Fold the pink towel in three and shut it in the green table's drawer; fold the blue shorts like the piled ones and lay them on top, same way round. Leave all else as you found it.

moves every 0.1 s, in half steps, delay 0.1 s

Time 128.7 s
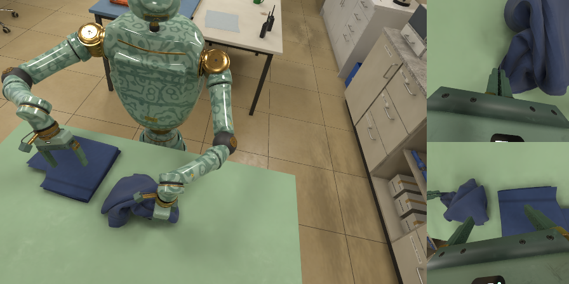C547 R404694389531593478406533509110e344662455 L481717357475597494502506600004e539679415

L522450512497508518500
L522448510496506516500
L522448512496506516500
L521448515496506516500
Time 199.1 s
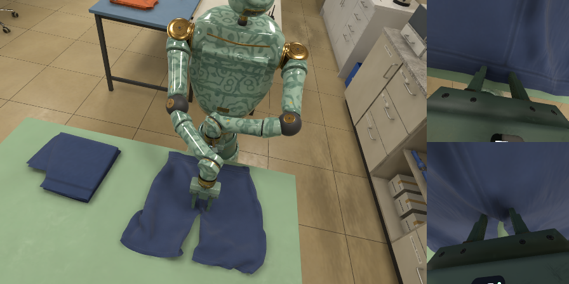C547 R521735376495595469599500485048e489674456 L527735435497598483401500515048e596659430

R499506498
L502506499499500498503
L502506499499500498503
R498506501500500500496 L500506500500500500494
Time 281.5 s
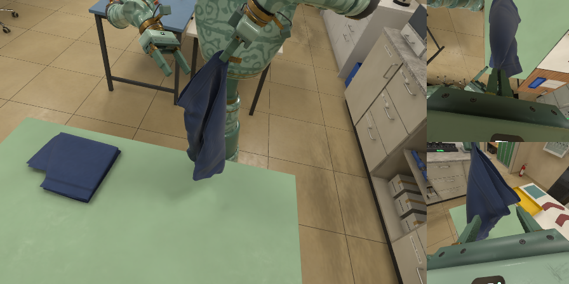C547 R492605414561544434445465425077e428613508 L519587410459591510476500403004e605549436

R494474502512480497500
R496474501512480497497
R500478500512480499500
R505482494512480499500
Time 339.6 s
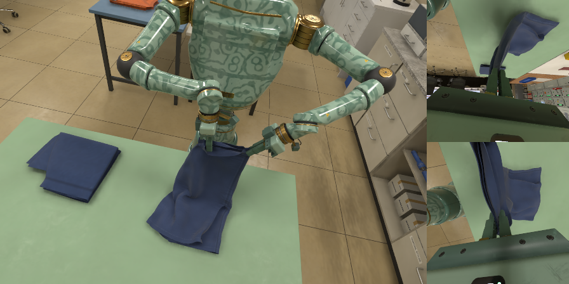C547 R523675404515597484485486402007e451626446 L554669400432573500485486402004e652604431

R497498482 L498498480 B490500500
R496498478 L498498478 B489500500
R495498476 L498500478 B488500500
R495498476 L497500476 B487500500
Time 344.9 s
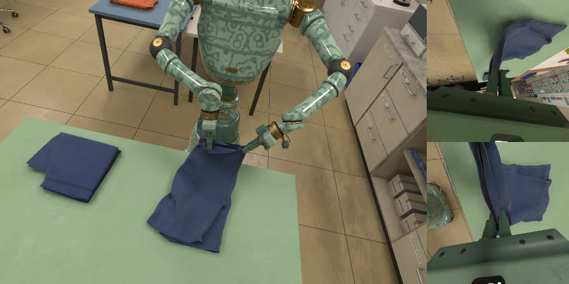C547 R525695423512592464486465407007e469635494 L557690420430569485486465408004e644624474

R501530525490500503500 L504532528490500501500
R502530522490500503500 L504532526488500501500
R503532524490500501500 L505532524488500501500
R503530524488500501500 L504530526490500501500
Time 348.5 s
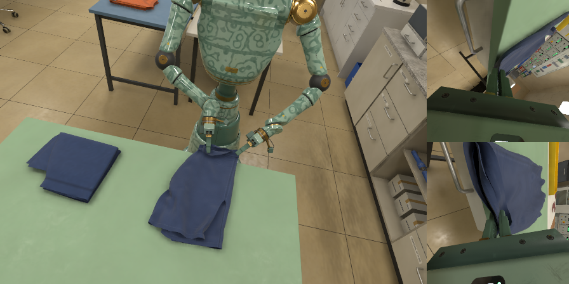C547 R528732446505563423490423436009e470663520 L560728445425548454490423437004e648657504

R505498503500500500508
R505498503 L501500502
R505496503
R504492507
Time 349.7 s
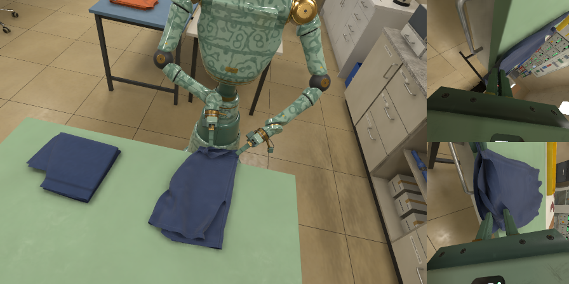C547 R531726453506563423490424436024e467664524 L560728446425548454490423437004e648657504

R499480525500500500500
R497480524
R499480523500500500503
R499480525
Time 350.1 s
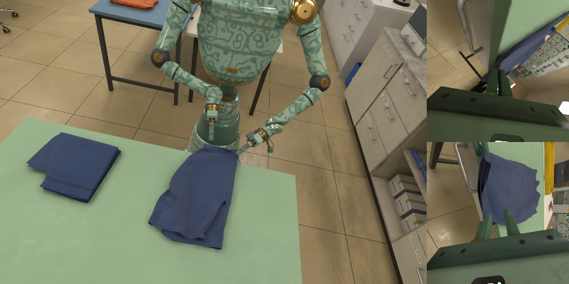C547 R530721458506563423490423437027e464664526 L560728446425548454490423437004e648658504

R499482523
R498488513
hold
R500498500
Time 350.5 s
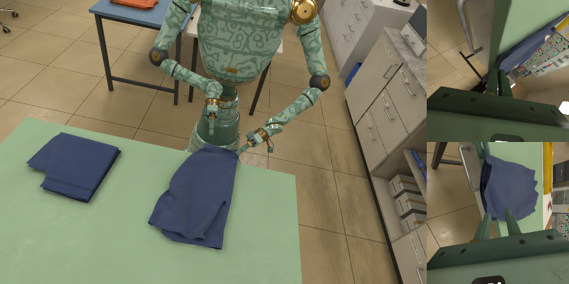C547 R530718463506563423490423437030e462664529 L560728446425548454490423437004e648658504

hold
hold
hold
hold
hold
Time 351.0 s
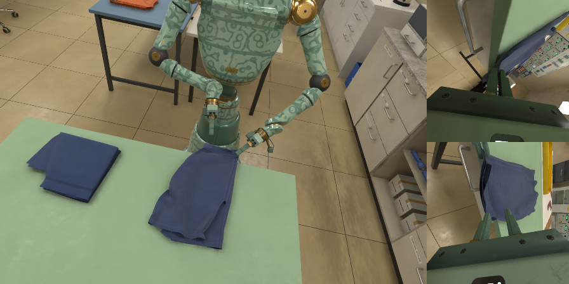C547 R530718463506563423490423437030e462664529 L560728446425548454490423437004e648658504

R501498502 L500500500500500500510
R500496506 L502498499500500500512
R500496506
R500496506 L501498502500500500509
R500496506 L501498502
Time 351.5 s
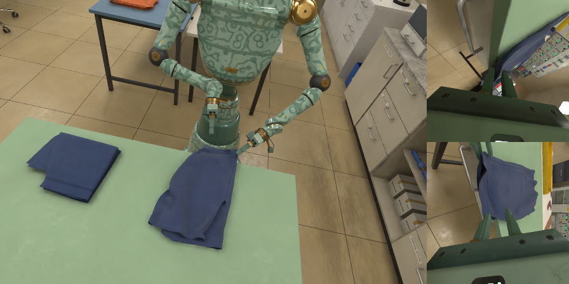C547 R530717463506563423490423437030e461664529 L560728445425548454490423436016e648657504

R500496506 L503498503
R499494504 L510492507
R499494504 L520486513
R500494506 L525484515
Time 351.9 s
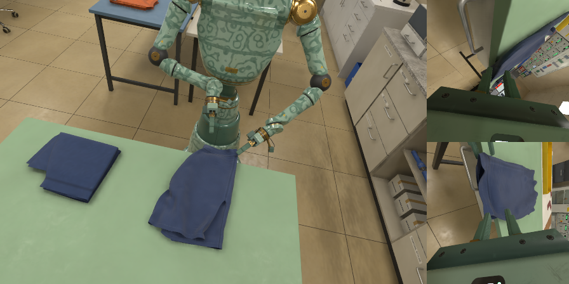C547 R530716465506563423490423437030e461665530 L561728446425548454490423436025e649657505

R500496506 L523484516500500500503
R499496504 L523484516
R499494504 L525482515
R500494506 L525482515
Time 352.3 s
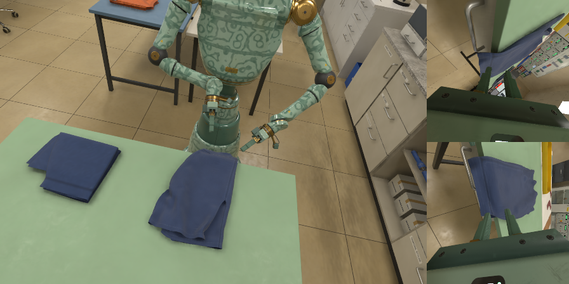C547 R530715466505563423490423437030e460665531 L567724449425548454490423436028e656655509

R499494504500502500500 L523482514500500500503
R490486493503508495500 L513478500498506492500
R480478481505516488503 L501472483494510485500
R473474472504520486500e490492495 L496470474492512481500
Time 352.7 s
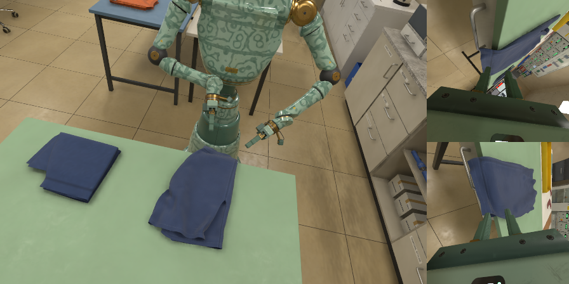C547 R529713466504564423487424436030e460665531 L571720452426549455487423437031e661652511

R471474473504520486500 L495468474494512481500
R474474474504520486500 L496468474494512481500
R474474474504520486500 L497468476494512481504
R474474474505520488500 L497468476492512481500e499472463
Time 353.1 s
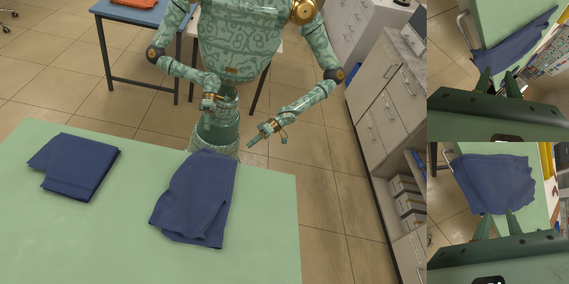C547 R523708460500566425470429437033e458663531 L570713446429558459471423443031e662648506

R473474472504520486503 L495468474492512481500e497470461
R475474472504520486500 L495468474494512481500e496474464
R474472474506522486500 L495468476494514481500
R474472474506520486500 L497468476494514481500
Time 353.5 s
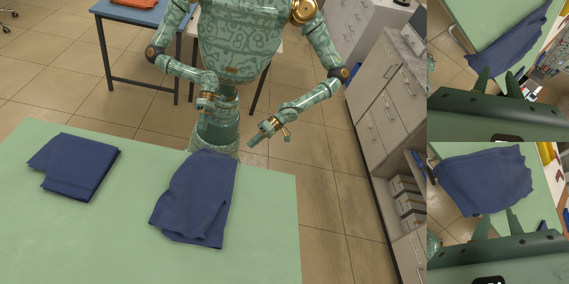C547 R517702454496569428454435440036e457663530 L570707441435565462455426450035e661642498

R474472474504520486500 L496468474494512481503
R474474474505520488500 L495468474494512481500
R474474474505520488504e502492487 L495468476494512481500
R473474472504520486500 L497468476492512479500
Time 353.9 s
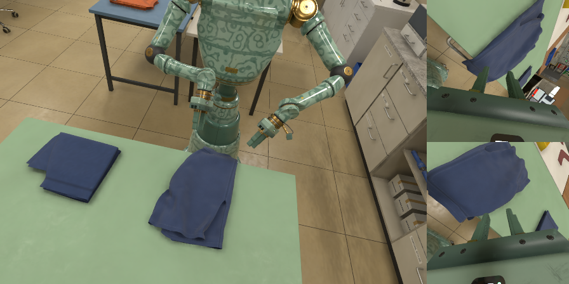C547 R512697448493573432439443446036e458662528 L569700436441573465440431458038e659637491

R474474474504520486500 L496470474492512479503
R478480473504522486500 L493476471494512481500
R483484470506522486500 L494480466494514481500
R484486467506522486500 L494482464494514479500
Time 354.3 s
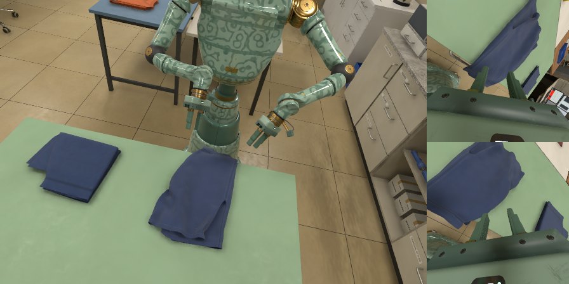C547 R506691442490576436425452454040e459661525 L568694430449579466427439468041e656632485

R482486468504522486503 L493484462494512479500
R485486469504522486500 L493484462492512479500
R483486470504522486500 L494482464492514479503
R485486469506522486500 L494482464493514477500
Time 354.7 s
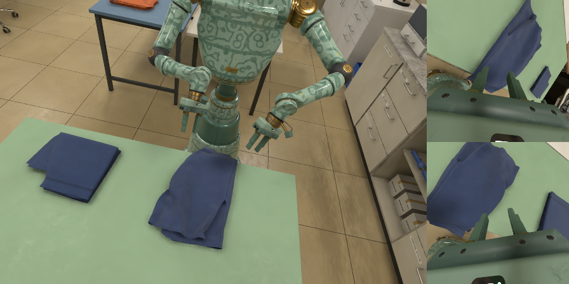C547 R502689435489580441414462466043e463660521 L566691422458584466416450479041e649629478

R485486469506522486500 L494484464494512479500
R485486469504522486500 L494482464492512479500
R483486472504520486503e509486474 L494482464492514479500
R483484470504522484500 L492482465494514479500
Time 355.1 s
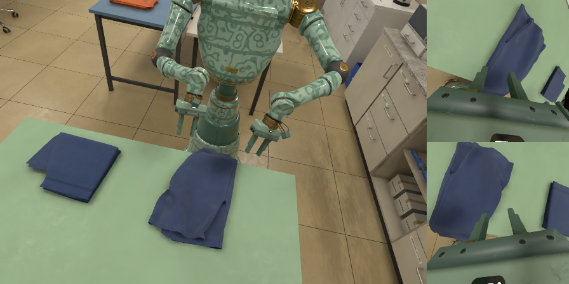C547 R499686428488584447406474479043e467659516 L565687414469588465407464490044e641625473

R485486469504522484500 L492484465494512479503
R485486469506522486500 L493482462492512479500
R483486470506522486500 L494482464492514479503
R485486469504522486500 L494482464492514479500
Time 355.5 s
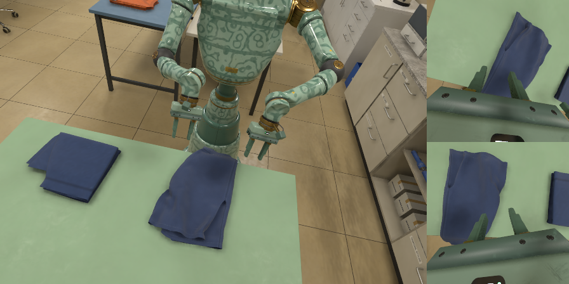C547 R495683421490587452401485494046e470655510 L563684406479591463402478501047e632622468

R485486469504522486504 L494482464491512478500
R483486470504520486500 L494484466493512477500
R485486471504520486500 L495484468494512481500
R491490484 L496488480495508489500
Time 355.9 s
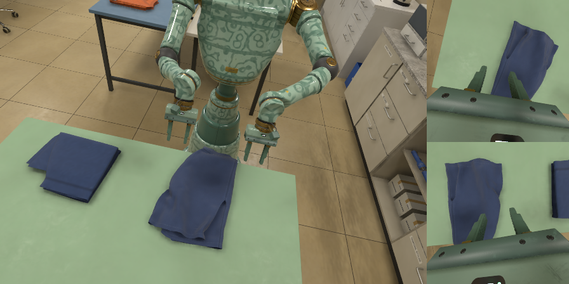C547 R492680414492590457401496510050e473651504 L562681398490591460401495512048e623619465

R499496496501504498500
hold
hold
hold
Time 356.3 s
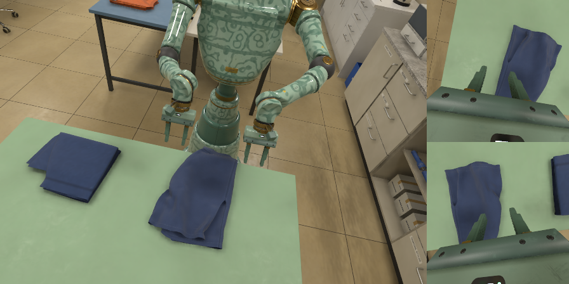C547 R490679412493591459401500516050e474649501 L561679395493591458401500516048e620618465

hold
L500500500
L499500498
hold
L498500501
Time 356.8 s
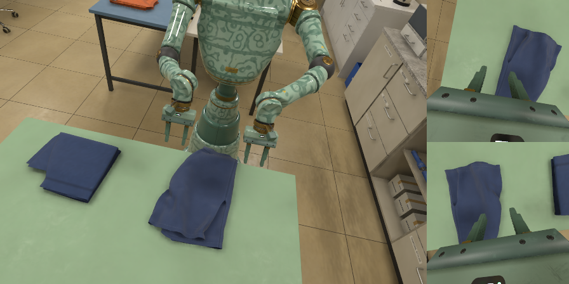C547 R490679412493591459401500516050e474649501 L561679395493590458401500516048e619618465

hold
hold
hold
B502499500
B506498500
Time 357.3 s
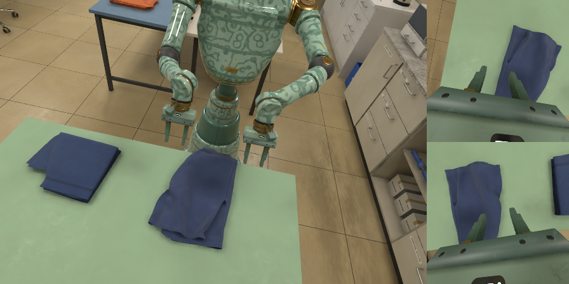C547 R490679412493591459401500516050e474649501 L561680395493590458401500516048e619618465

B509498500
B511497500
B513496500
B516496500
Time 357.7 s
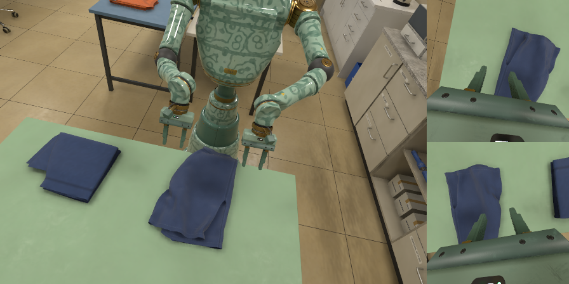C547 R489679408493591459401500516050e473649498 L559680391493591458401500516048e618618461

B518495500
B519495500
B521494500
B523494500
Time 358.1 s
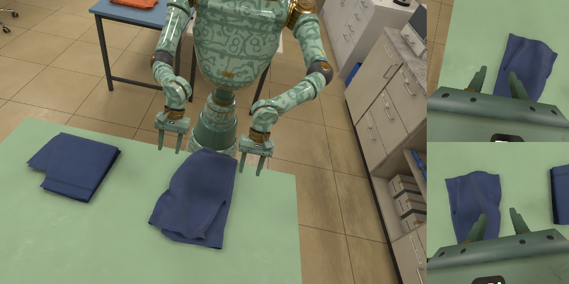C547 R485679400493591459401500516050e470649491 L556680384493591458401500516048e615618454

B524493500
B525493500
B525493500
B525493500
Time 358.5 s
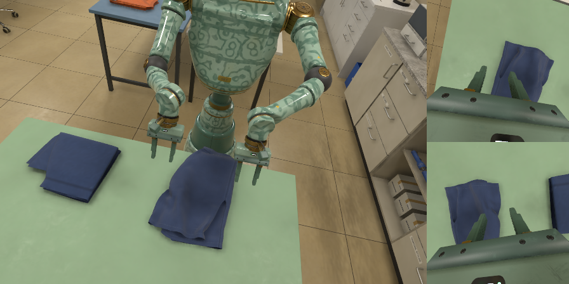C547 R481679390493591459401500516050e465649481 L551680374493591458401500516048e610618445

B525493501
B525493501
B524493500
B523494500
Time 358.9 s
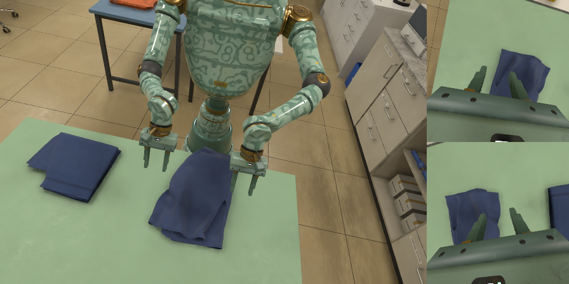C547 R476679380493591459401500516050e461649471 L547680363493590458401500515048e606618434

B521495500
R501498502 B519495500
B517495500
B516495500
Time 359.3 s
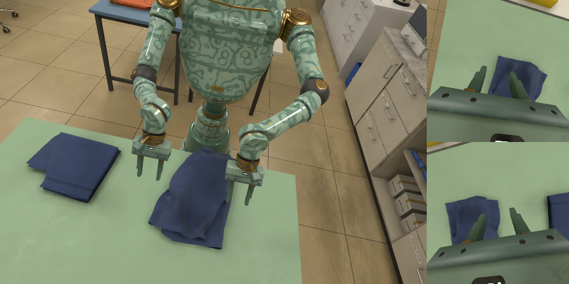C547 R473679372493591459401500515050e457649462 L543680355493591458401500515048e602618426

B513496500
B510497500
B508498500
B505499500
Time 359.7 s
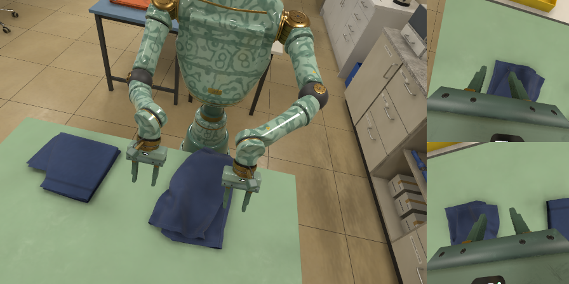C547 R470679367493591459401500516050e454649457 L541680350493591458401500515048e599618420

hold
hold
hold
R501502502 L501502502
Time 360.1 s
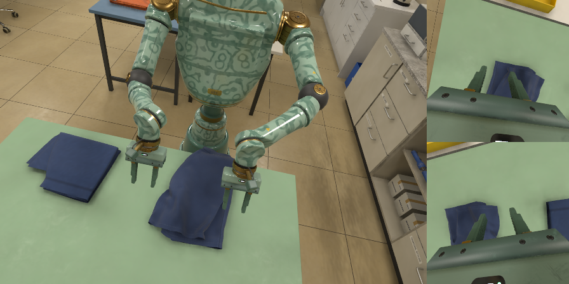C547 R470679366493591459401500516050e454649455 L541680349493590458401500515048e599618419

R500514500e511520501 L500514500e501532502
R500530500e519542501 L498532501e501560504
R501546502e519556501 L501548502e499574504
R502554499e520556503 L500554500e497576505
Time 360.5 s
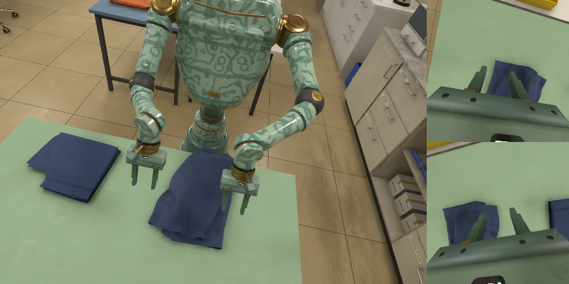C547 R470684366494591459401500516050e456653456 L540685349493591458401500515048e599625420

R500548500500500500500e517554501 L500548500500500500500e499568502
R501538502e514550498 L501540502e502558499
R501536502e512550499 L501538502e502558499
R500540500e514552498 L499540502e500560500
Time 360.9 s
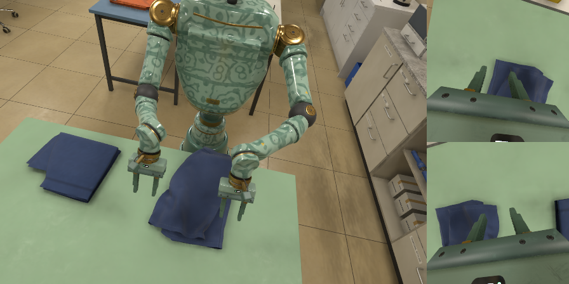C547 R470694366494591459401500516050e459665456 L541695349493591458401500515048e599639420

R500540500e518552499 L498540501e500562500
R501536502e522552498 L500536500e500560500
R501530502e526550496 L501530502e500560500
R502516501e532542495 L501516502e500552500
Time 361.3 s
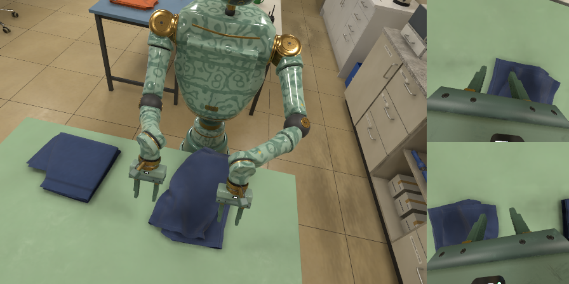C547 R470703366493591459401500516050e463676456 L541703349493591458401500515048e599652420

Re526520496 Le496528501
hold
hold
hold
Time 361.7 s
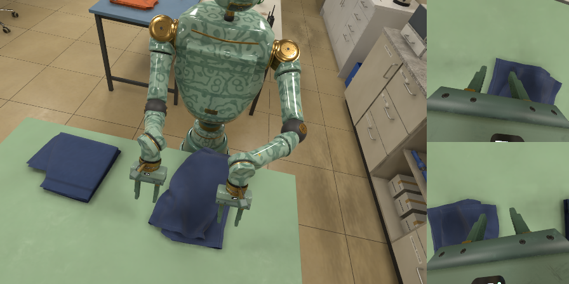C547 R470704366493591459401500516050e468681455 L541704349493590458401500515048e598659420

hold
R501520498 L501520496
R505538496 L500538492
R505548496 L499546490
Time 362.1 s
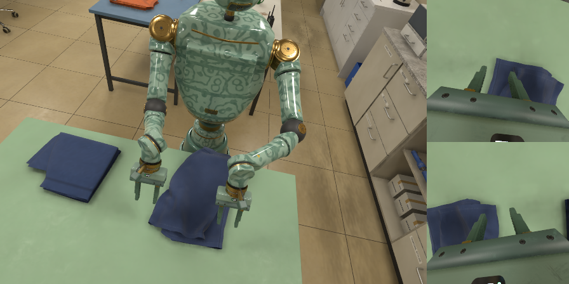C547 R470707366493591459401500516050e467682456 L541707349494591458401500515048e598660421

R507548494 L499544488
R507546496 L501546489
R507546496 L499546490500502500500
R507546496 L501544489
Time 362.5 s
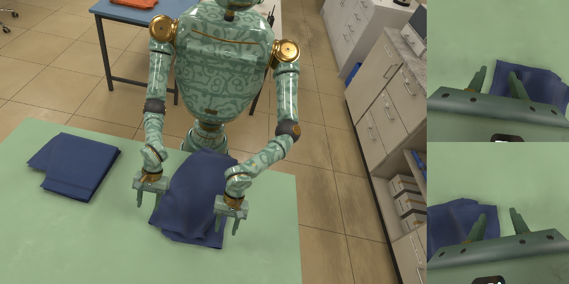C547 R472717364493591459401500516050e466683457 L540718346493591458401500515048e594662422

R505544494498498501500 L499542490
R503534497 L500534494
R502524499 L499524498
R500518500 L500518500
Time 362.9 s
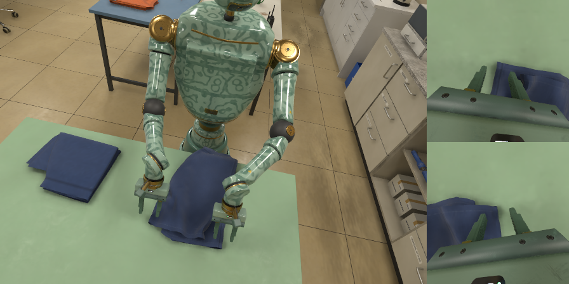C547 R473726363493591458401499515050e466683457 L540726344493591458401500516048e589664422

R500518500 L500518500
R500518500 L500518500
R500518500 L500520500
R500518500 L500518500
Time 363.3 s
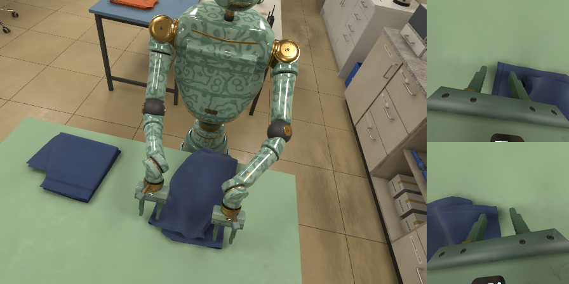C547 R472730363493591458401500515050e465683457 L540730344493591458401500516048e587664423

R500516500 L500516500
R500510500 L500510500
hold
hold
